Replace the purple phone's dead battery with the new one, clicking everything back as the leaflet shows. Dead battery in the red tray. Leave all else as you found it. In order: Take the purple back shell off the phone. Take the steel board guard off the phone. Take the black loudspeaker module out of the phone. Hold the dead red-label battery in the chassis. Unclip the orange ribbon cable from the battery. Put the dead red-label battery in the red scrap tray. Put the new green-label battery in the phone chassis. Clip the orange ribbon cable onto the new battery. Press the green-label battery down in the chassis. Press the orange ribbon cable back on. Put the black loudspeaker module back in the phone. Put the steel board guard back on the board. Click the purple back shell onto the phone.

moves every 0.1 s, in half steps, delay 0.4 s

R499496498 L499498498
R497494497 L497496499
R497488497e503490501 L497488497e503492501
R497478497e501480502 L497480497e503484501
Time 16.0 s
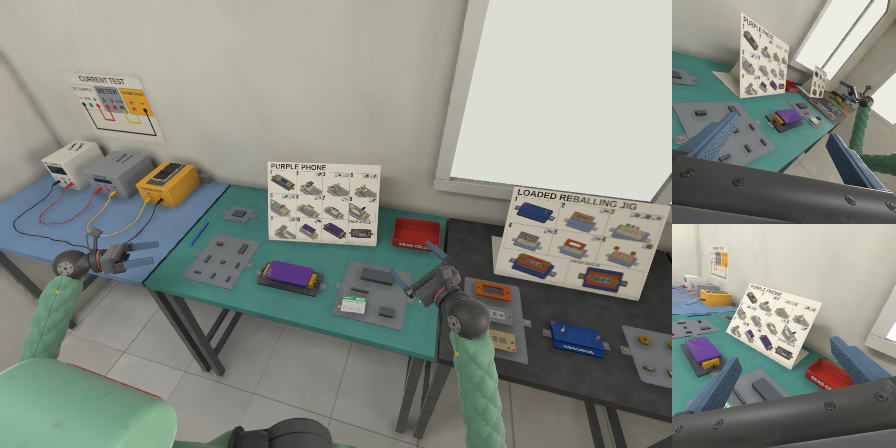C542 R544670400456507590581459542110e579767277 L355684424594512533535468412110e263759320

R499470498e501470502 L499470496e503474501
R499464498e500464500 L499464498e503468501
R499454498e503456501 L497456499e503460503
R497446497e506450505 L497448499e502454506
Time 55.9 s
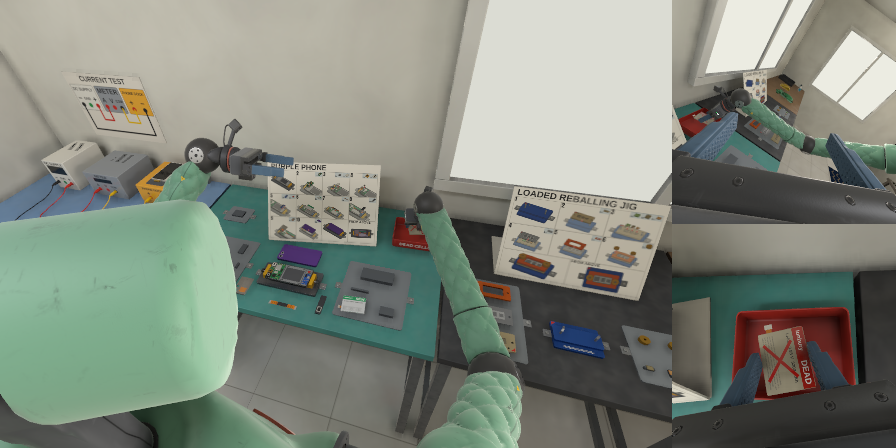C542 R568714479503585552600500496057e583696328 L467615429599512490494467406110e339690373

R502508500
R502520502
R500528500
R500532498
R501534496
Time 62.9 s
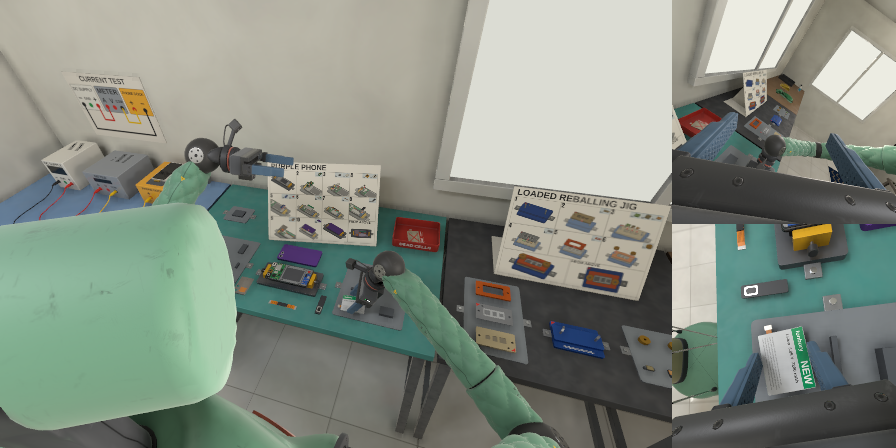C542 R504726403453588508518501598057e597707296 L467615429599512490494467406110e339690373

R451460526502502500500e458502553
R435462533502504500500e446504561
R426466537500506500500e439502568
R419468542500506500500e434498573
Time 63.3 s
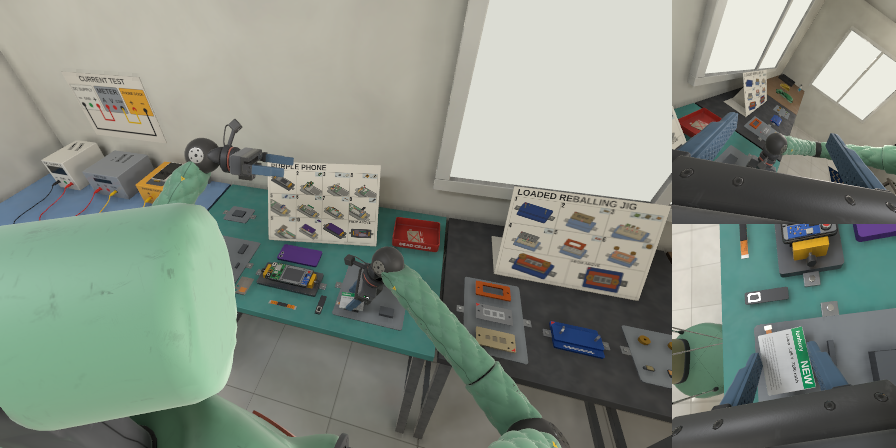C542 R502720404453588508518501598057e595706301 L467615429599512490494467406110e339690373

R419472544502506500500e430498571
R419478544502506500500e431496567
R419484542500506500500e428496562
R417488542502506500500e426494560
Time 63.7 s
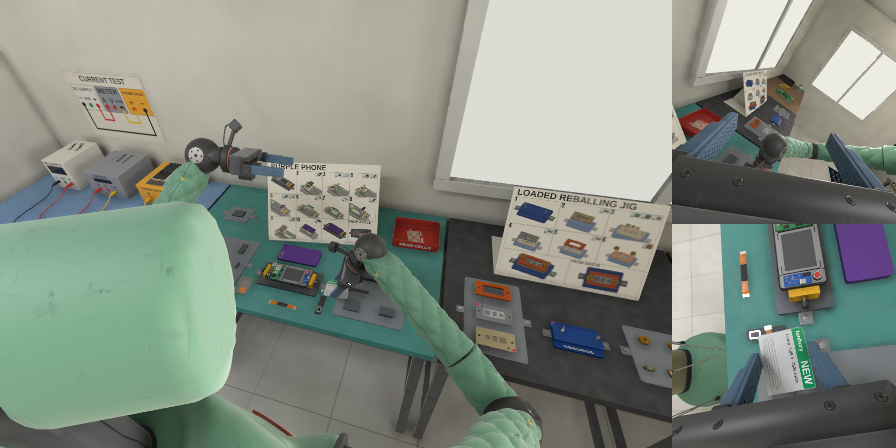C542 R487713412453588509521501598057e583706314 L466615429599512490494467406110e339690373

R419498542502506500500e428496552
R430512536502506500500e436498541
R446520529e448500527
R467528516e463504514
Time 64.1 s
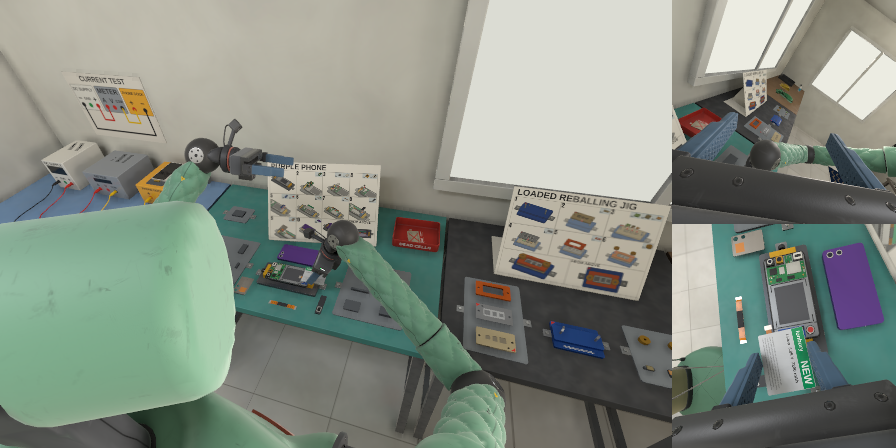C542 R469710423453588511525501597057e569706327 L467615429599512490494467406110e339690374

R482528507
R494522501
R500512500
R502504498
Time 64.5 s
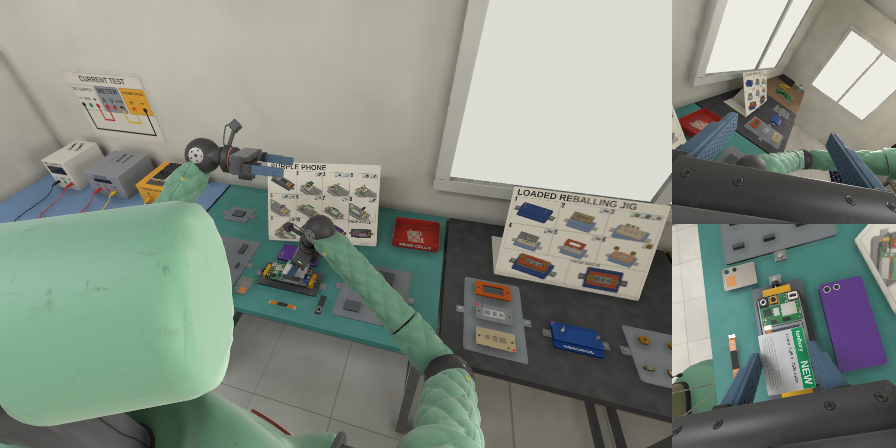C542 R455713430454588513528500596057e559706333 L466615429599512490494467406110e339690374

hold
hold
R502500498
R503504496
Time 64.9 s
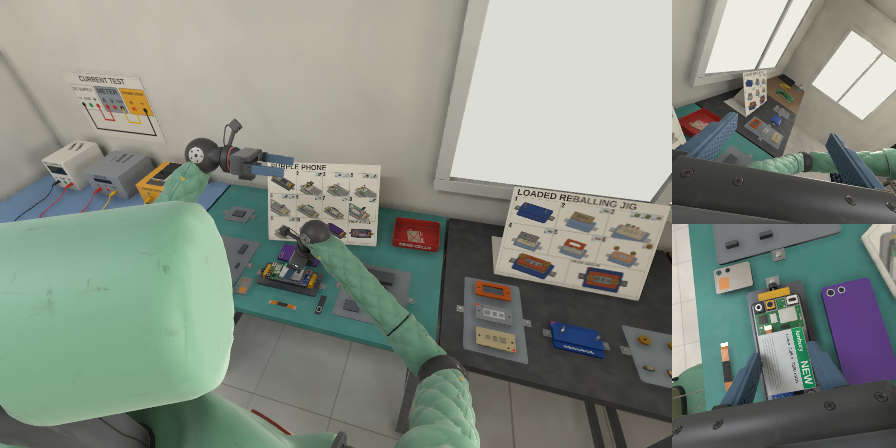C542 R454718431454588514528500596057e558707332 L467615428599512490494467406110e339690374

R503508496
R502506498
R500506498
R500508498
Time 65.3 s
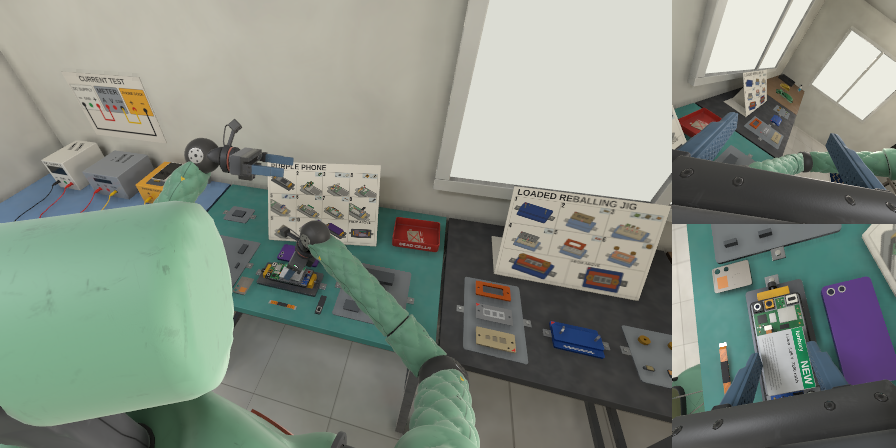C542 R454719431454588514528500596057e558707332 L467615429599512490494467406110e339690374

R503510496
R503514496
hold
R502512498
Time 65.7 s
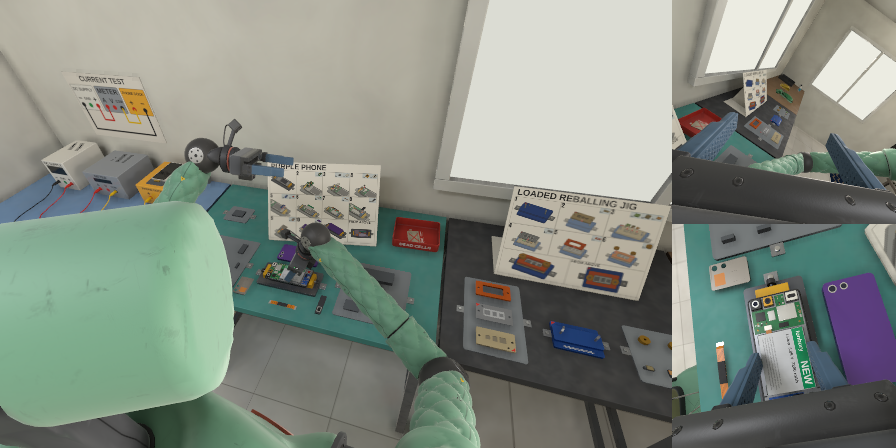C542 R454721431454588514528500596057e558708331 L467615428599512490494467406110e339690374

R502506498
R502500498
hold
hold
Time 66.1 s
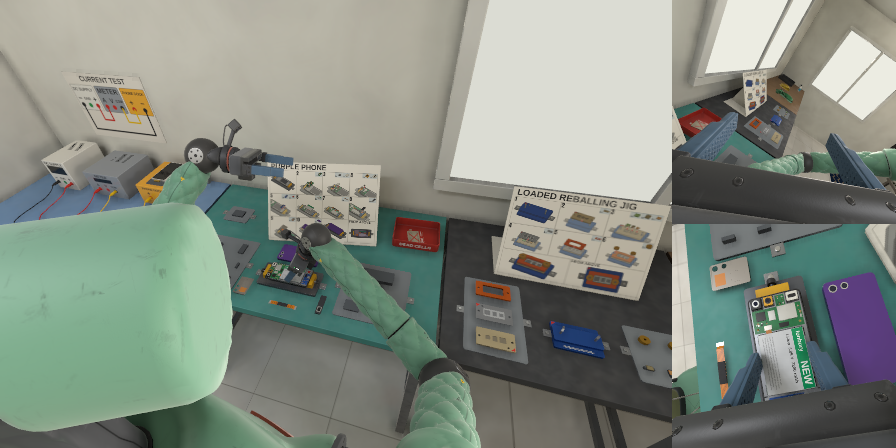C542 R454721431453587513528500596057e558708331 L466615428599512490494467406110e340690374

hold
R501496496500500500500
hold
hold
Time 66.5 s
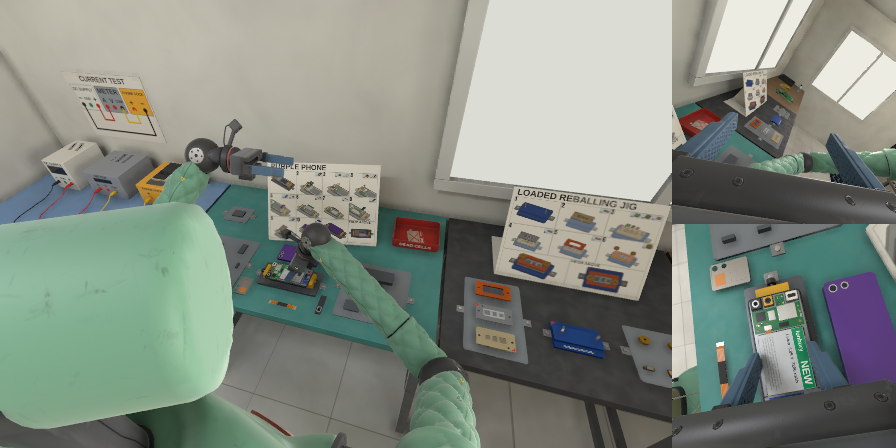C542 R454721431453587513528501596057e558708331 L467615429599512490494467406110e340690374

hold
R501496496500500500510
hold
hold
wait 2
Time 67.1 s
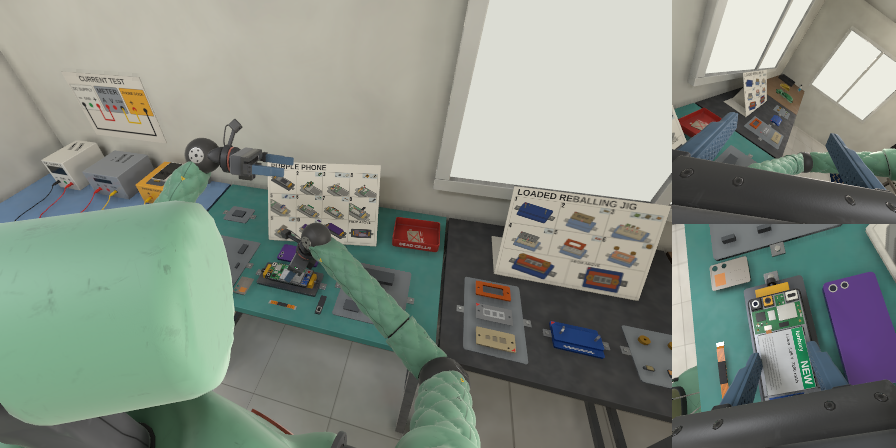C542 R454721431453587513528501596057e558708331 L467615429599512490494467406110e339690374

hold
R502496498
R502492498
R502486498502500498500
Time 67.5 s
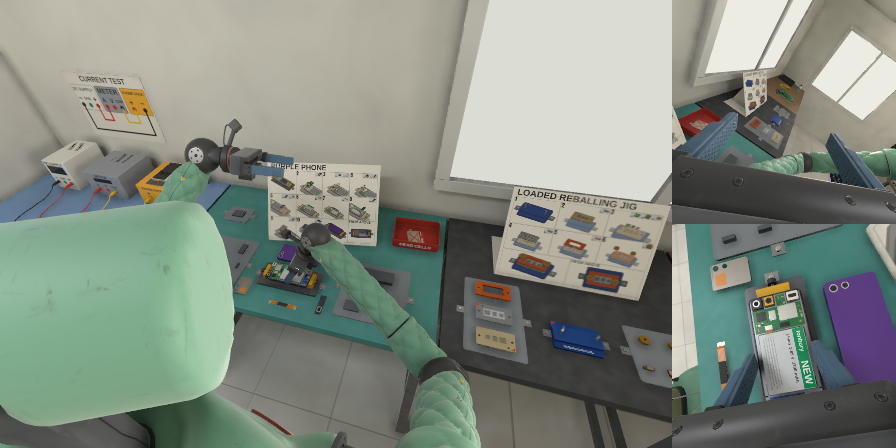C542 R454721431453587513528501596067e558708331 L467615429599512490494467406110e339690374

R499474492
R496466479
R489466457
R483478438500500502500
R478496421e498530465
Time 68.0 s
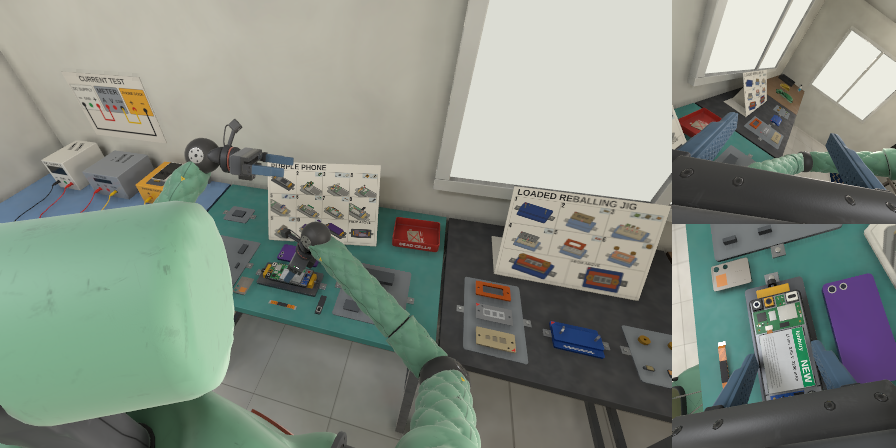C542 R454718430454588514528500596067e558707332 L467615429599512490494467406110e339690374

R478512419500500502500
R480526429500500502500
R487532449
R490534466500500502500
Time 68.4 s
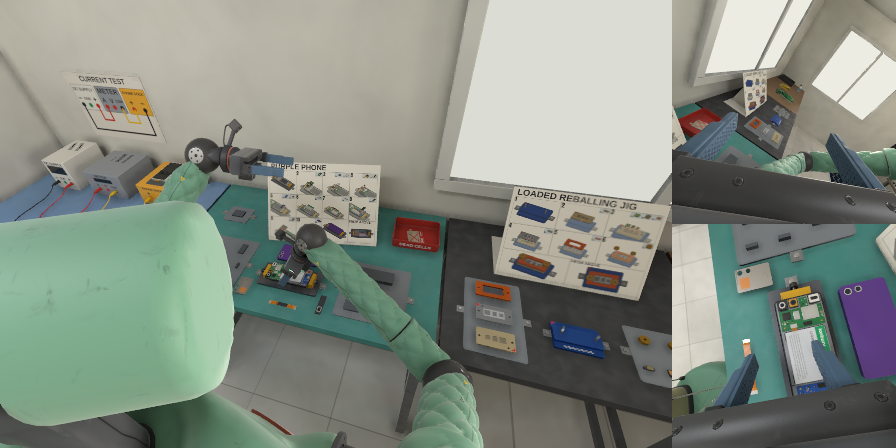C542 R450714419453587514528500596067e560710327 L467615429599512490494467406110e339690374

R495530481
R499518492
R501508494
hold
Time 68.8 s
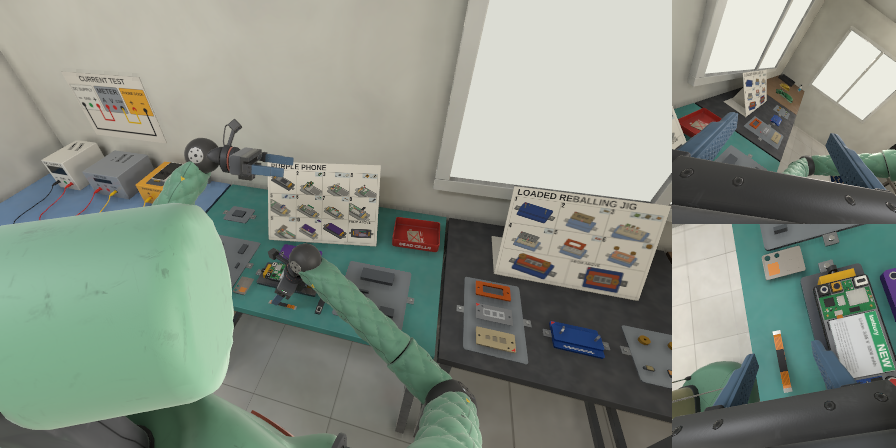C542 R447721407452587514528500596067e561715319 L467615428599512490494467406110e340690374

hold
hold
R502504498500500500460
R502510500500500500460
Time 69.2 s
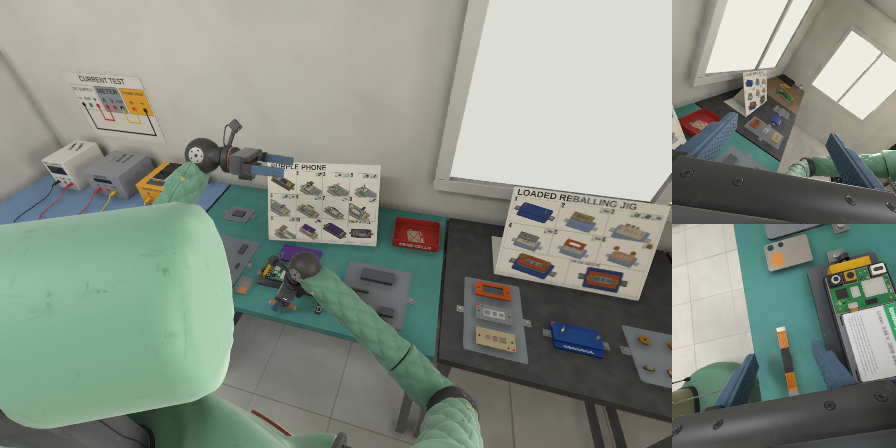C542 R446724406452587514529500596067e561716318 L467615429599512490494467406110e340690374

R502516498502500500460
R500514498502500500468e491508492
R500510498
R500506498
hold
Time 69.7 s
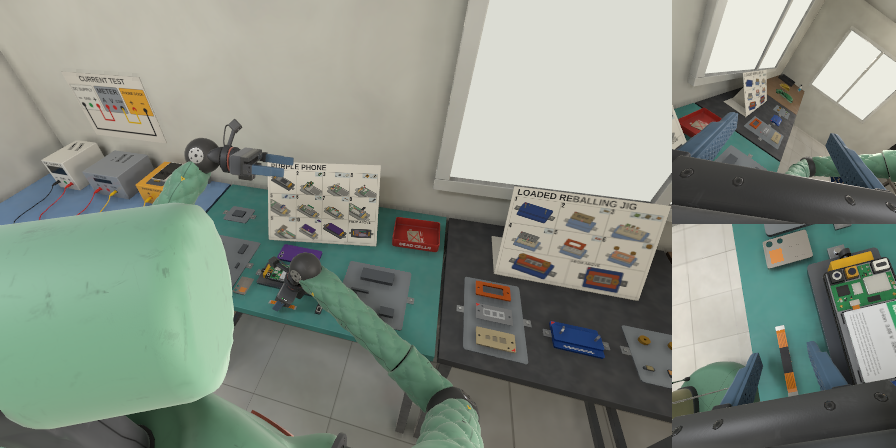C542 R447726406452587514529500596035e561717317 L467615429599512490494467406110e340690374

hold
hold
hold
hold
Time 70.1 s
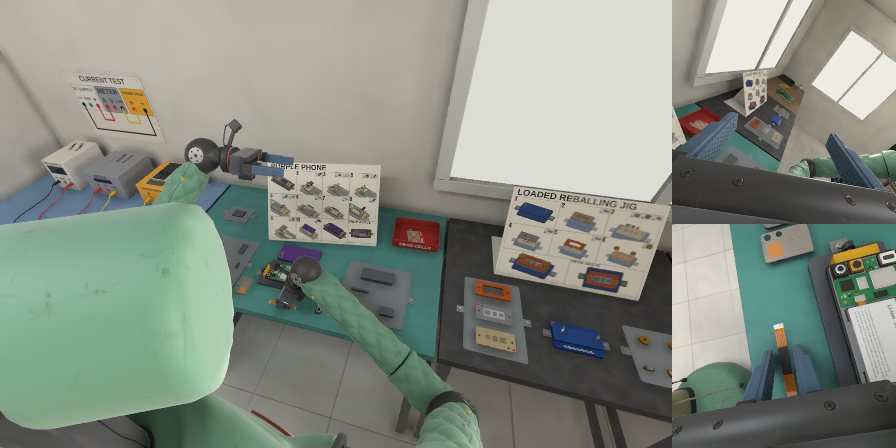C542 R447729406452587514529500596024e560718315 L467615429599512490494467406110e339690374

R500496498500500500476
hold
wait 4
R500496498
R500490498
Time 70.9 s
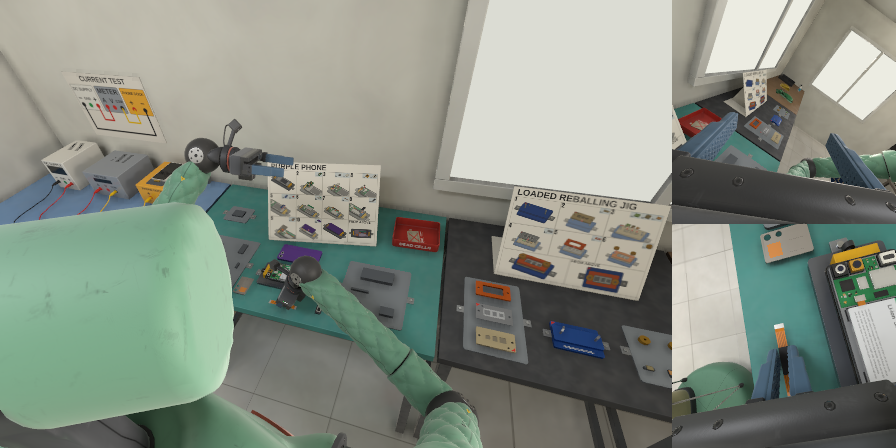C542 R447728406452587514529500596000e560718315 L467615429599512490494467406110e339690374

R502478500
R503466505
R507458516
R512454535
R517456554
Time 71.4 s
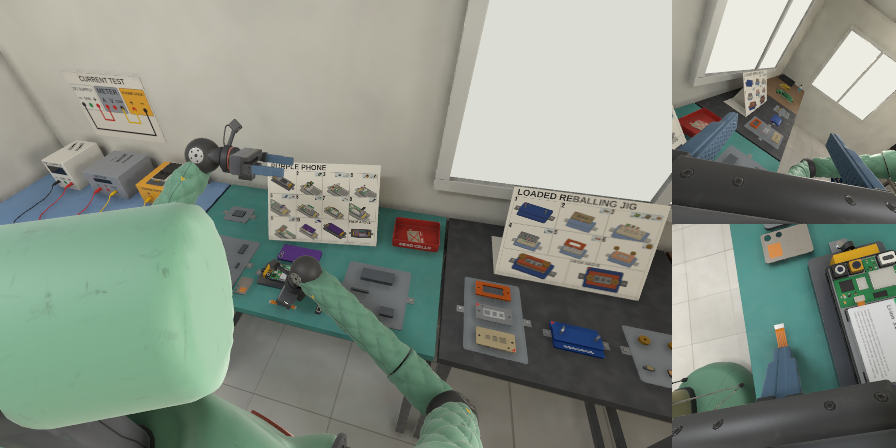C542 R446727406452587514529500596000e560717316 L467615429599512490494467406110e339690374

R520462571e487468550
R523472573e484470546
R522482571e486472542
R518496556e490478533
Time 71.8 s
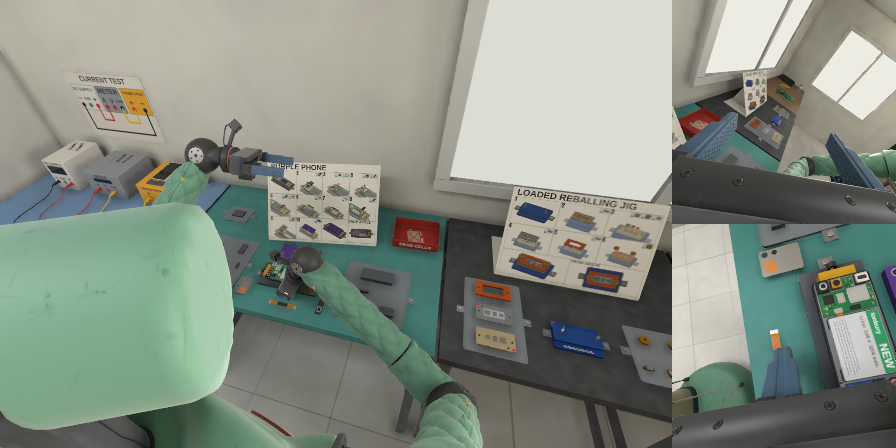C542 R448719412452587514529500596000e561712324 L467615428599512490494467406110e339690374

R513506541e490488523
R510512522e490494512
R504510509
R502506500
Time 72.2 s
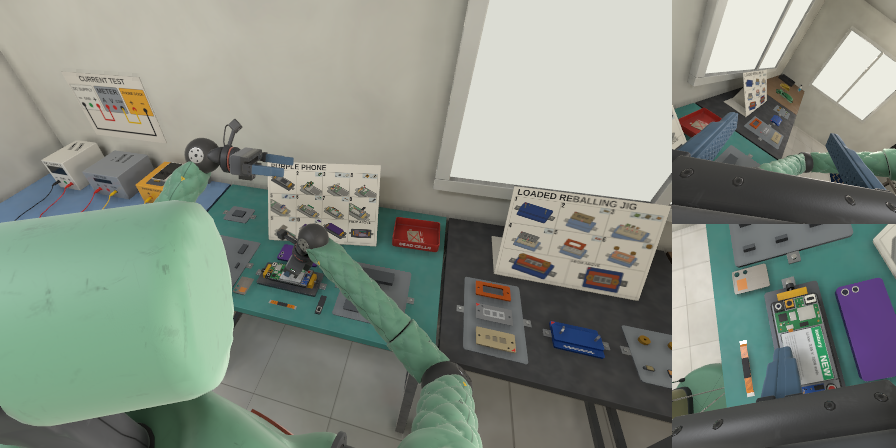C542 R453715428452587514528500596000e559707331 L467615429599512490494467406110e339690374

hold
R502498498
hold
hold
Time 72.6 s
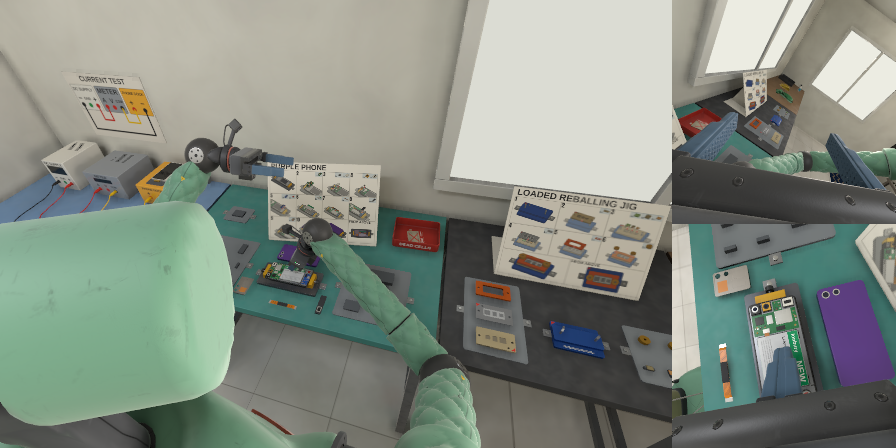C542 R454717433452587514528500596000e558707332 L467615429599512490494467406110e339690374

R500496490500500500524
R495494481
R492494466
R489496451
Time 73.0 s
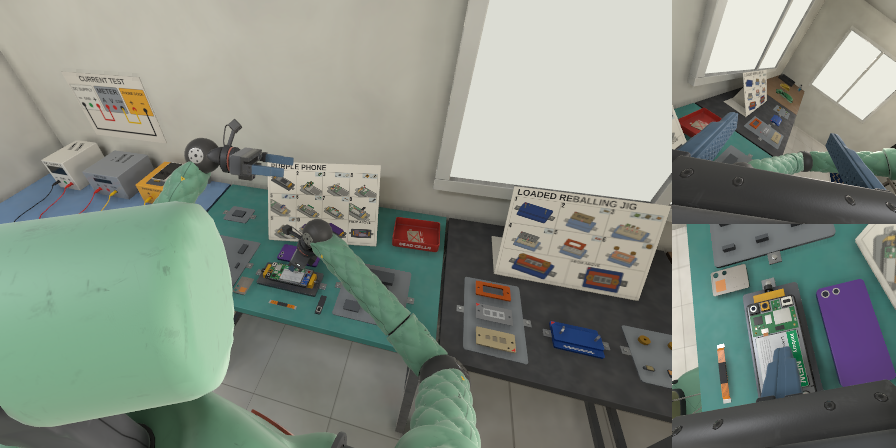C542 R454718433452587514529500596000e558707332 L467615429599512490494467406110e339690374

R482496434
R478500421e498528465
R478510419500502500500
R481522427
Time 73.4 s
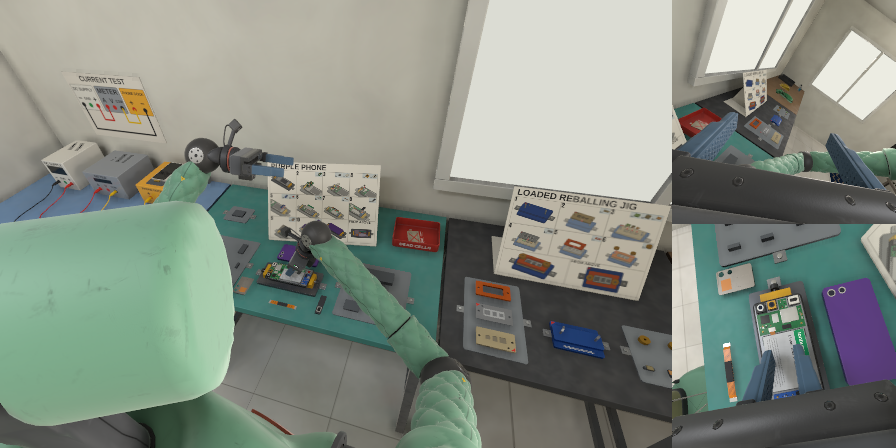C542 R453717428452587514529500596024e559708329 L467615429599512490494467406110e339690374

R487534447
R495540473
R498536489
R501526496
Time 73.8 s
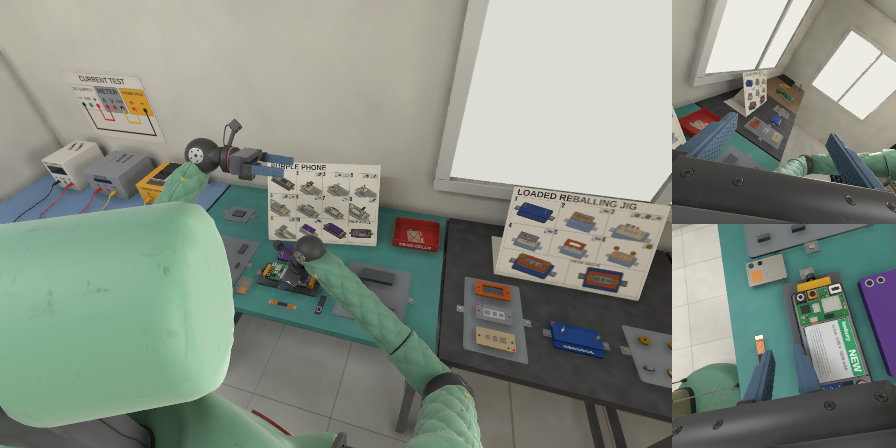C542 R448719412452587515530500596024e560715320 L467615428599512490494467406110e339690374

R500514498
R500508498
R500504498e491506496
R503502496e491504496
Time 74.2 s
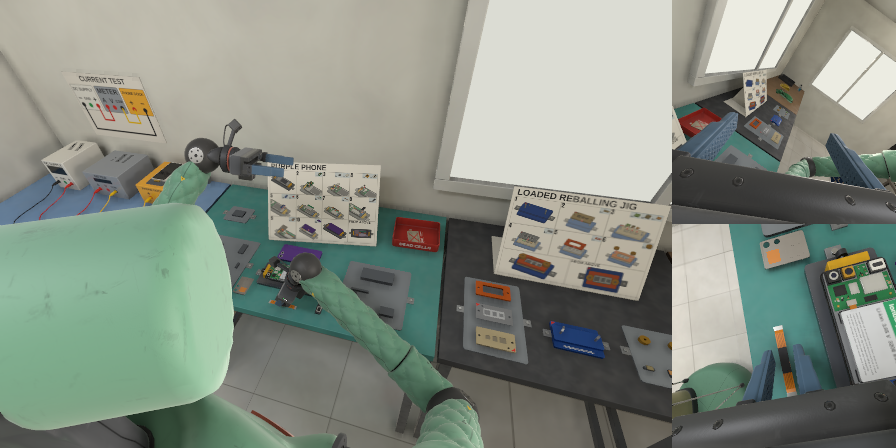C542 R447727407452587515530500596024e561717316 L467615429599512490494467406110e340690374

Re496500501
hold
R500500498
hold
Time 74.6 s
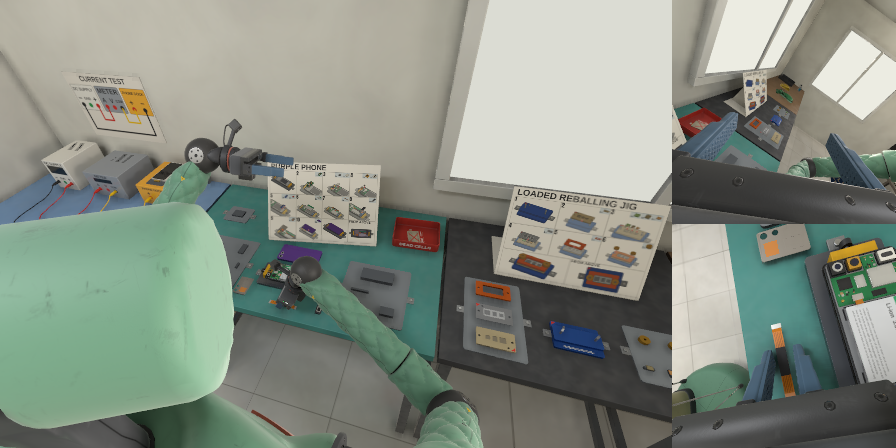C542 R447729407452587515529500596024e560718315 L467615429599512490494467406110e339690374

R500498498
R500496498
R500492498
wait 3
R501494496
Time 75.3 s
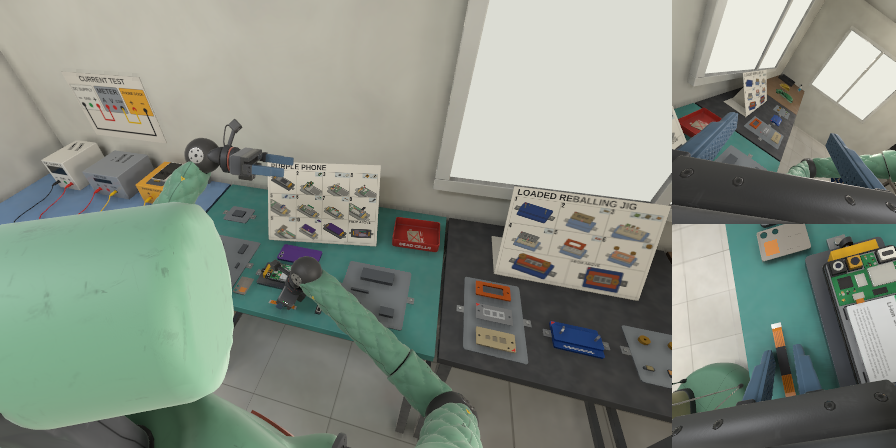C542 R447729407452587515529500596024e560718315 L467615429599512490494467406110e339690374

R499494494500498500500
R499496494
hold
hold
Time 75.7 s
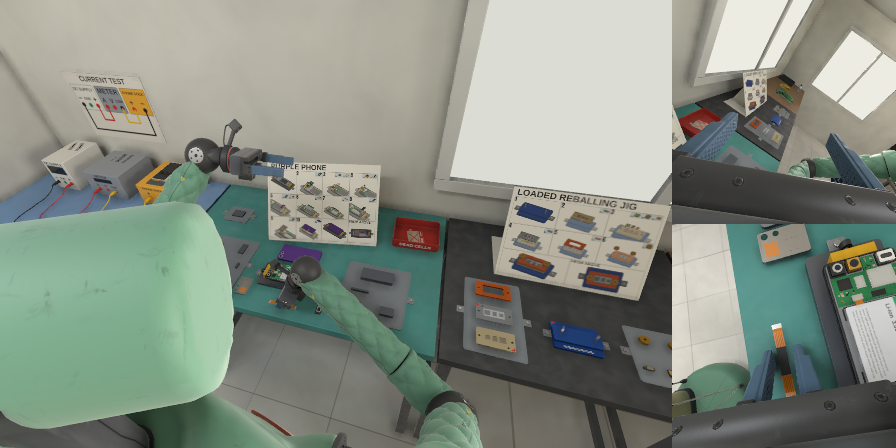C542 R447729407452587515530500596024e560718315 L467615429599512490494467406110e339690374

hold
hold
R500498498
hold
hold
hold
R502498498
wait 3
R501498496500500500476
hold
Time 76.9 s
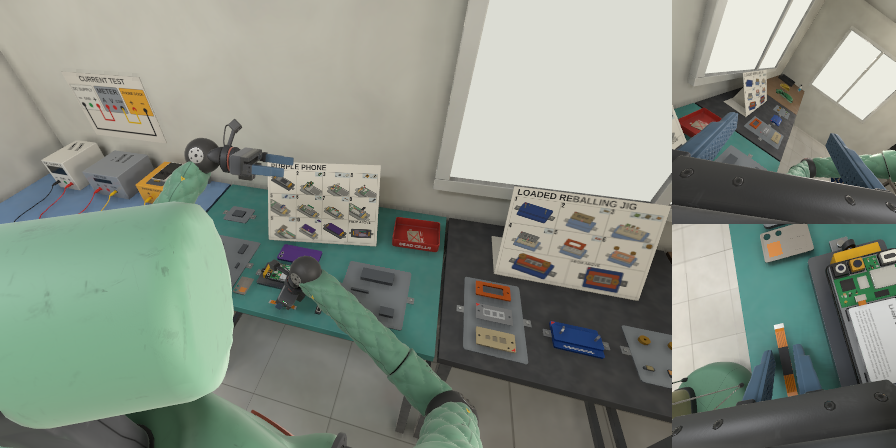C542 R447729406452587514529500596024e560718315 L467615429599512490494467406110e339690374

hold
hold
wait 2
R500494498
R500488498
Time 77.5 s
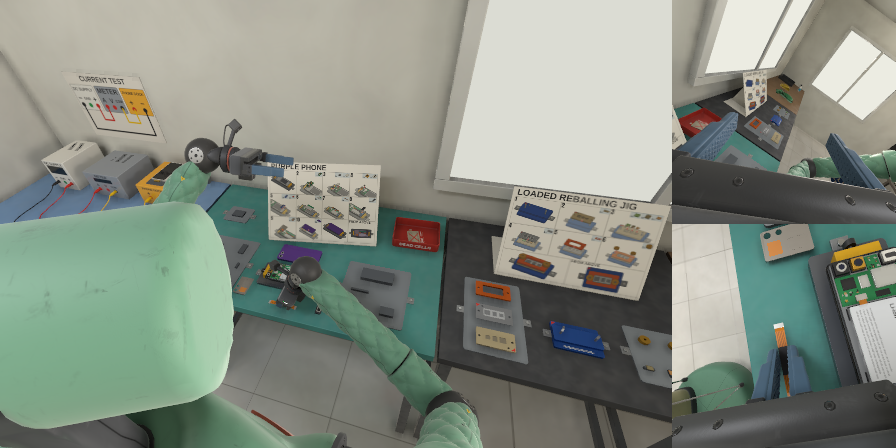C542 R446729406452587514529500596011e560718315 L467615429599512490494467406110e339690374

R502478500
R503466505
R507458518
R512454535
R517456554
R521460573e487470550
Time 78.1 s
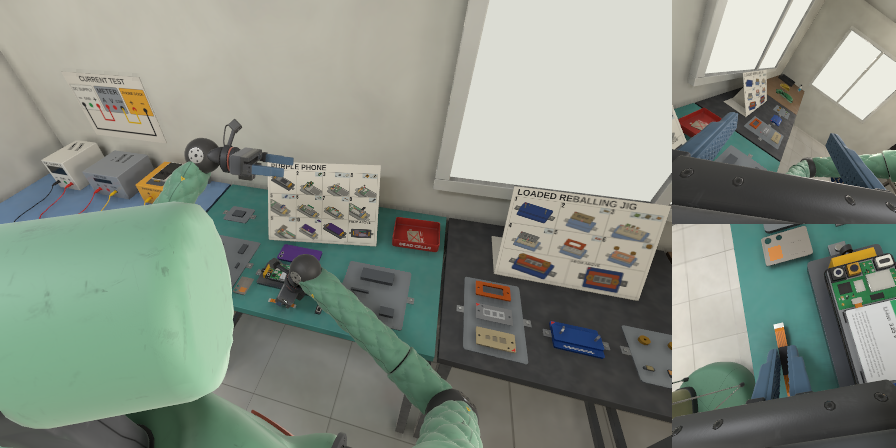C542 R447725407452587514529500596011e561716317 L467615429599512490494467406110e339690374

R523472575e486472546
R522482569e489474541
R519494554502500500500e491480529
R513506539
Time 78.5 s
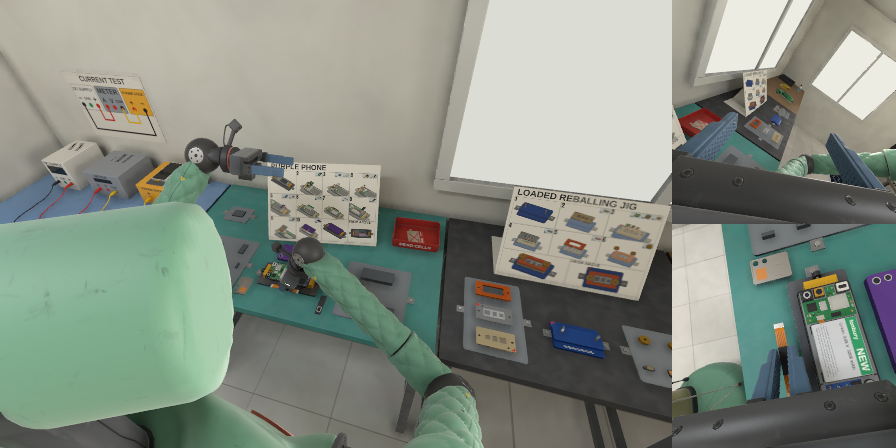C542 R450717418452587514529500596011e560711326 L467615429599512490494467406110e339690374

R510512524
R504510511
R502506502
hold
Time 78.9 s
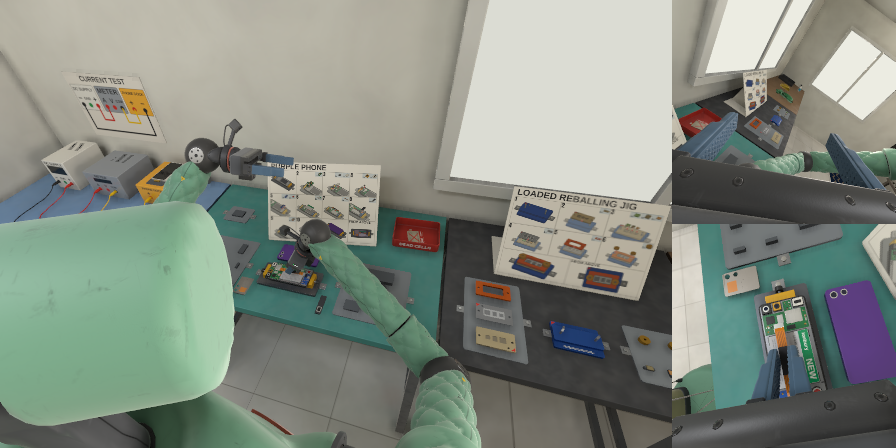C542 R454716431452587514528500596011e558707332 L467615429599512490494467406110e339690374

R503498496
hold
hold
R500500498
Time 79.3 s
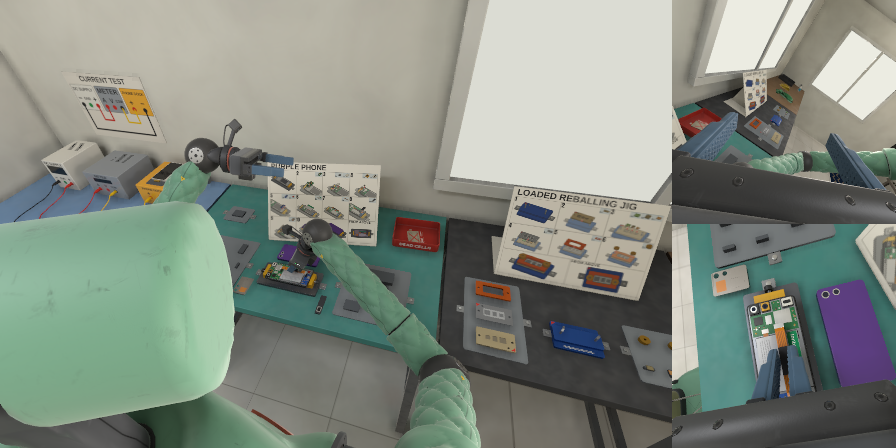C542 R454718433452587514528500596011e558707332 L467615429599512490494467406110e339690374

R500506498
R500508498
R502506498
R501506496
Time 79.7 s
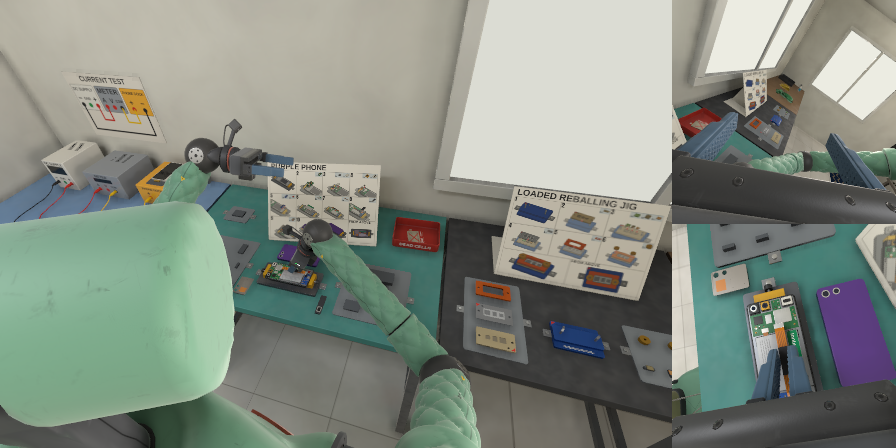C542 R454718433452587514528500596011e558707332 L467615429599512490494467406110e339690374

R501508496
R500508498
R502512498
hold
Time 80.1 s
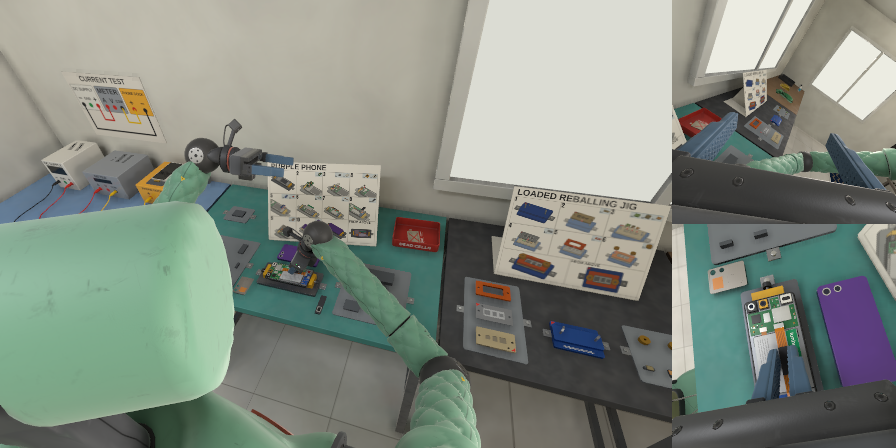C542 R454720433452587514528500596011e558707331 L467615429599512490494467406110e339690374

hold
R502506498
R502500498
hold
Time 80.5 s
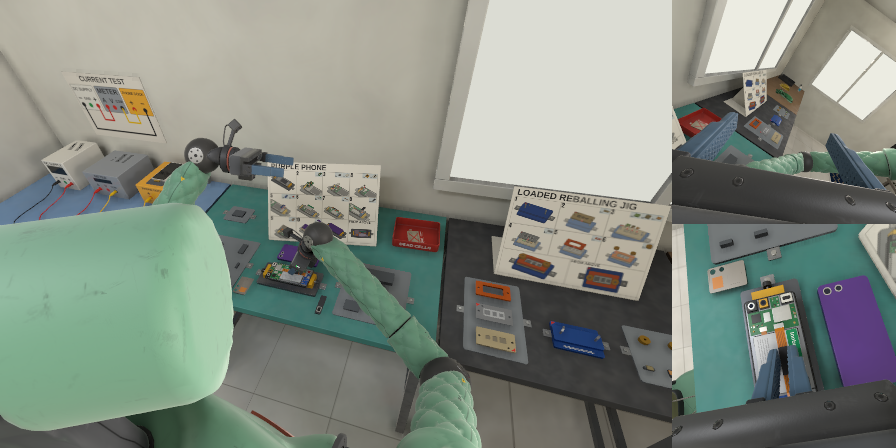C542 R454720433451586515528500596011e558707331 L467615428599512490494468406110e339690374

hold
hold
R501496496
hold
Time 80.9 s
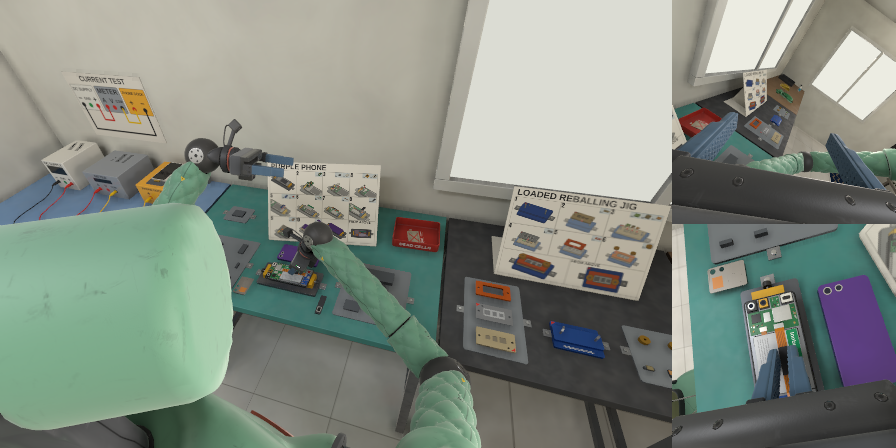C542 R454720433452586514528500596011e558707331 L467615429599512490494467406110e340690374

hold
hold
hold
hold
hold
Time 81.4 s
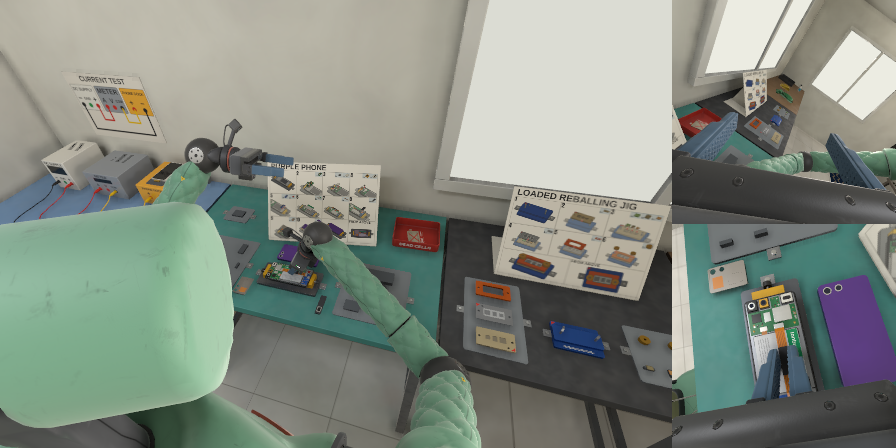C542 R454720433452587514528500596011e559707331 L467615429599512490494467406110e340690374

hold
R500496498500500500540
R500496498500500500540
R501496496500500500540
R503496496500500500540
R502496498500500500529
hold
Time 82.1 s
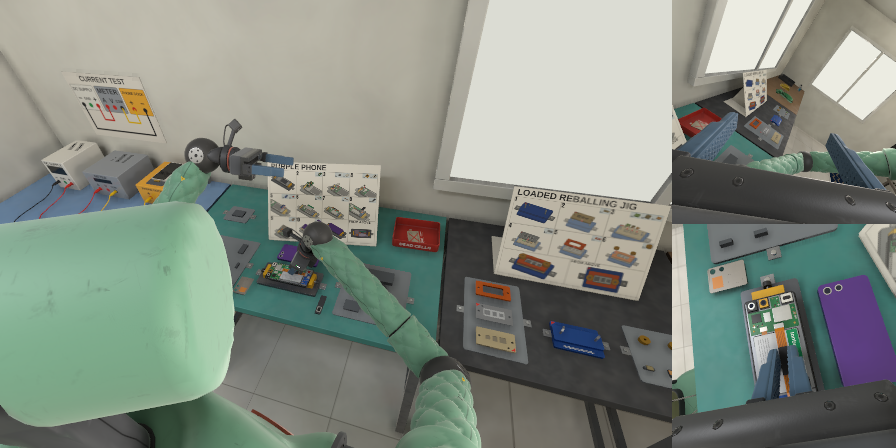C542 R454720433452587514528500596032e558707331 L467615429599512490494467406110e339690374

hold
hold
hold
R500494498
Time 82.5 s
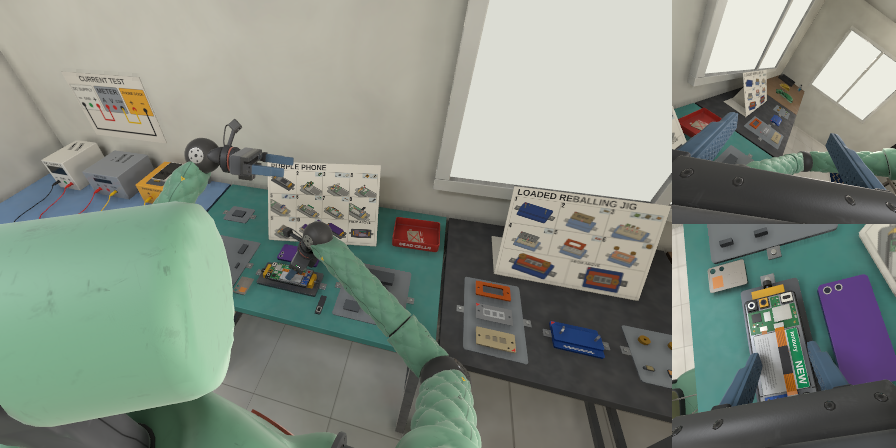C542 R454720433452587514528500596079e559707332 L467615429599512490494467406110e339690374

R502488498
R505476493
R511464486
R526460470
R541466453
R556478435e548510458
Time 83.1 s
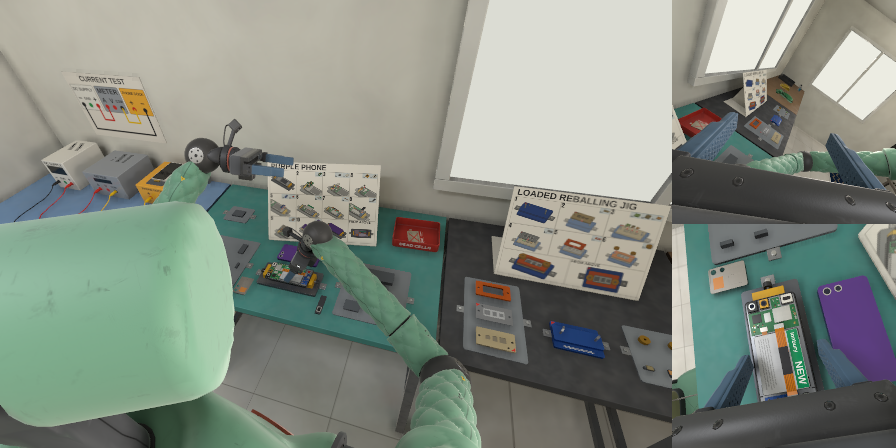C542 R454719433452587514528500596080e559706332 L467615429599512490494467406110e339690374

R562490426e552516446
R565508420498500498500e558516437
R562522428e554514437
R549534444e541514442
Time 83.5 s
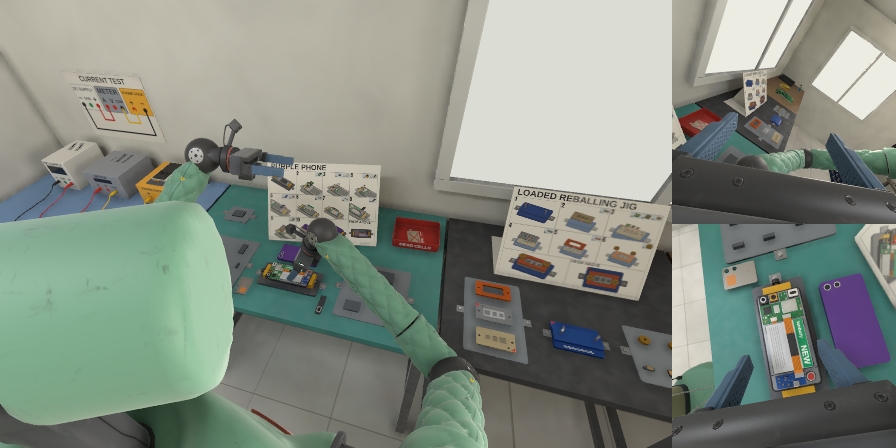C542 R461712425452587514529500596080e568707327 L467615429599512490494467406110e339690374

R536542458e529514450
R521542473e514512466
R511534486
R503524492
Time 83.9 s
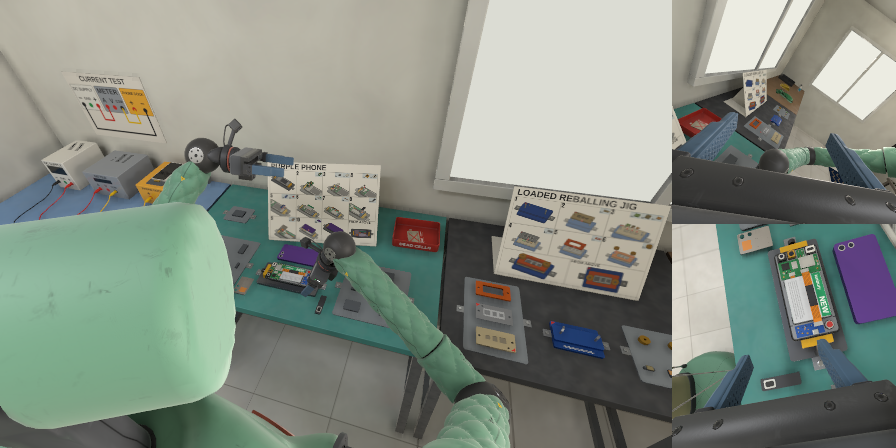C542 R474714410453587514529500596080e580710312 L467615428599512490494468406110e339690374

R503512496
hold
hold
R500496498500500500460
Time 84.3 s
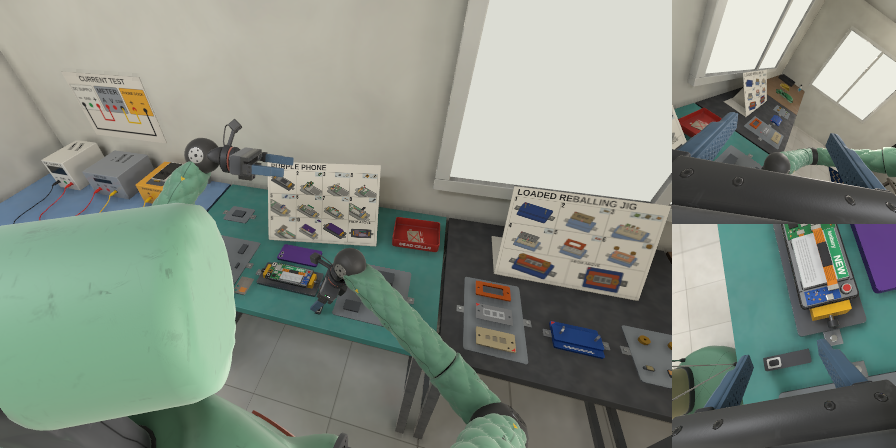C542 R478723405453587514529500596080e582712306 L467615429599512490494467406110e339690374

R500490498500500500460
R498484500500500500460
R493472505
R487462514502500500460
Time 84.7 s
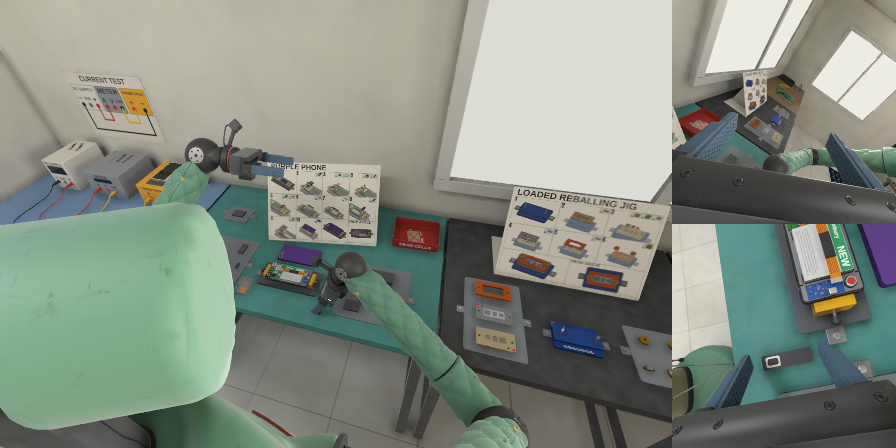C542 R478724405453587514529500596080e582712306 L467615429599512490494467406110e339690374

R475458528502500500466
R462458542
R452464554e445486569
R446472561e437486568
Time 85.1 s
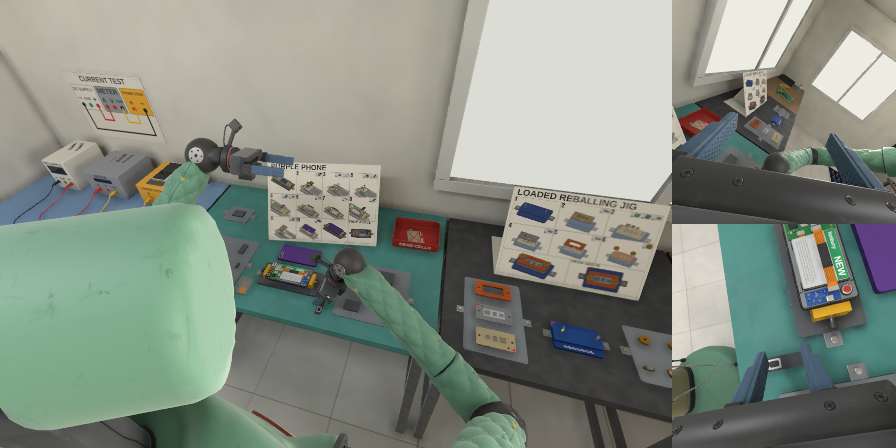C542 R477719407453587514529500596040e581711309 L467615429599512490494467406110e339690374

R442480565500500502500e435484567
R447492559e441484558
R452504552e445488547
R462514542502500500500e455492533
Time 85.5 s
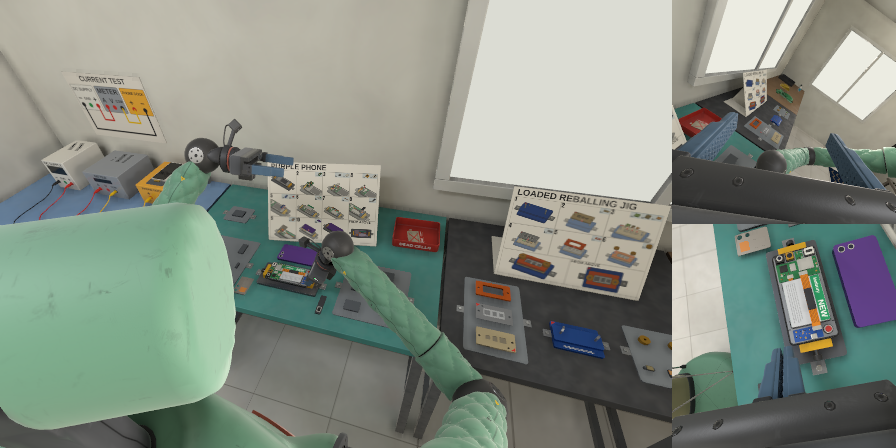C542 R466712418453587514529500596002e571708323 L467615429599512490494467406110e339690374

R475520528e468498519
R487524514502500500500
R495518505
R500510500
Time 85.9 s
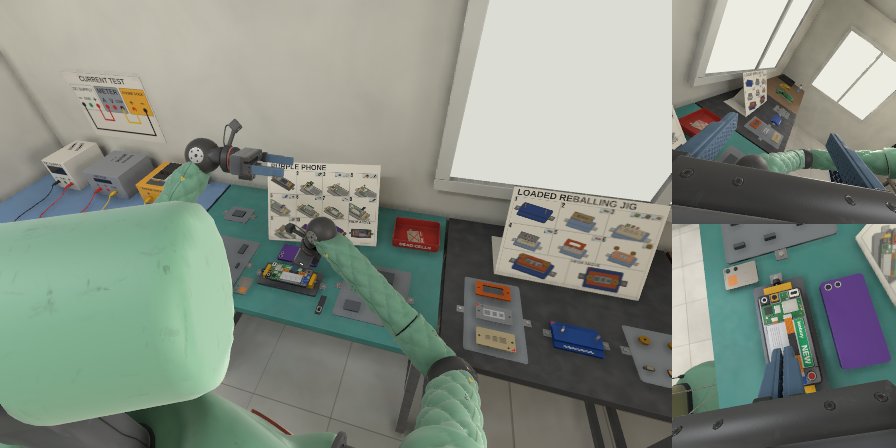C542 R456713430452587513528501596002e560705332 L467615429599512490494467406110e339690374

hold
hold
hold
R502502498
